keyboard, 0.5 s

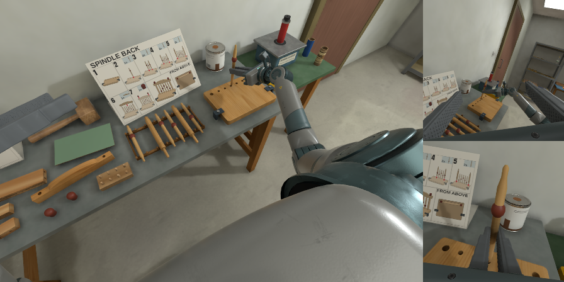R 106 577 799, -62 37 69, 74 0 67, 13. L -279 249 253, 58 7 81, 75 -44 -50, 128. Base. Camera 706, 0 83 56, 100 0 0

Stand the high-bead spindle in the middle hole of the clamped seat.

R> a2 s1 x13
